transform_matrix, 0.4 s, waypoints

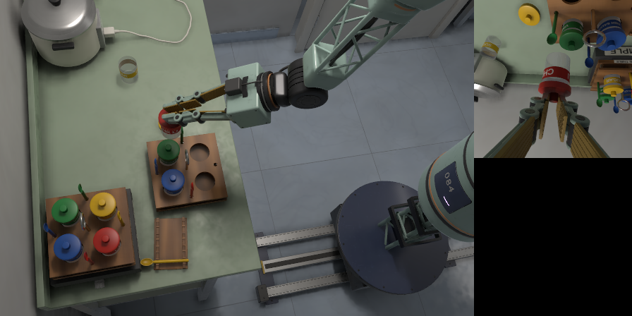R 896 -261 260, 83 -19 -53, 22 98 0, 15. Camera 966 273 1267, -18 -36 -92, -97 20 12
matrix: -0.513 0.222 0.829 0.896 0.113 0.975 -0.191 -0.261 -0.851 -0.004 -0.525 0.260; gripper: 0.015

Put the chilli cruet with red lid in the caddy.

matrix: -0.515 0.205 0.833 0.820 0.104 0.979 -0.176 -0.210 -0.851 -0.004 -0.525 0.254; gripper: 0.008
